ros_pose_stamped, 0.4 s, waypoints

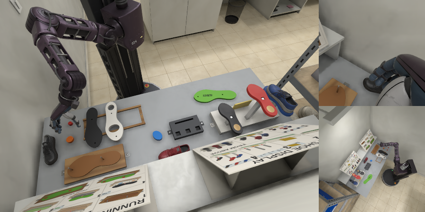R 324 -609 1056, 28 -19 -94, -54 -84 1, 60, tips 13 3 105, 17 75 105, 3 76 105, -11 76 102, -23 77 91. Base. Camera 798 -588 1640, -37 40 -84, 78 63 -4
pose: {position: {x: 0.3237, y: -0.6094, z: 1.0556}, orientation: {x: 0.946, y: -0.277, z: 0.161, w: 0.052}}
gripper: {position: 0.0602}
thumb: {thumb_x: 0.0129, thumb_y: 0.0026, thumb_z: 0.1048}
index: {index_x: 0.0171, index_y: 0.0753, index_z: 0.1055}
middle: {middle_x: 0.0031, middle_y: 0.0755, middle_z: 0.1054}
ring: {ring_x: -0.0106, ring_y: 0.0759, ring_z: 0.1021}
little: {little_x: -0.0229, little_y: 0.0774, little_z: 0.0908}
base: {forward: 0.0000, left: 0.0000, turn_left: 0.000}

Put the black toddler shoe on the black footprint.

pose: {position: {x: 0.3237, y: -0.6080, z: 1.0565}, orientation: {x: 0.946, y: -0.277, z: 0.160, w: 0.052}}
gripper: {position: 0.0605}
thumb: {thumb_x: 0.0129, thumb_y: 0.0021, thumb_z: 0.1047}
index: {index_x: 0.0171, index_y: 0.0759, index_z: 0.1054}
middle: {middle_x: 0.0031, middle_y: 0.0757, middle_z: 0.1054}
ring: {ring_x: -0.0105, ring_y: 0.0754, ring_z: 0.1020}
little: {little_x: -0.0228, little_y: 0.0775, little_z: 0.0910}
base: {forward: -0.0103, left: -0.0122, turn_left: 0.000}
